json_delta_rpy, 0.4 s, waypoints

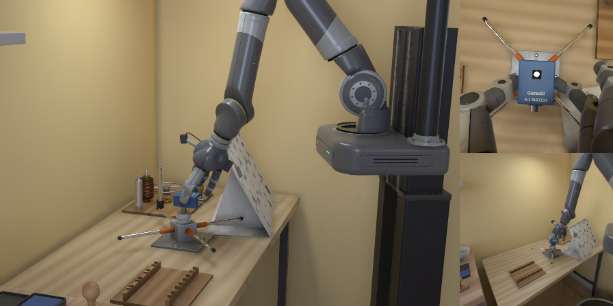R 516 -91 144, 44 -17 -88, -36 -93 0, 49, tips 0 -37 175, 30 95 177, 0 35 177, -30 97 176. Base. Camera 546 1617 656, -8 -97 -22, -100 8 2

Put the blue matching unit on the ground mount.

{"arm": {"position": {"x": -0.1, "y": 0.7, "z": -10.0}, "grip": 0.23, "thumb": {"thumb_x": 0.0, "thumb_y": 31.3, "thumb_z": -10.8}, "index": {"index_x": 0.0, "index_y": -0.1, "index_z": 0.1}, "middle": {"middle_x": 0.0, "middle_y": -45.2, "middle_z": -19.0}, "ring": {"ring_x": 0.0, "ring_y": -0.4, "ring_z": 0.2}}}
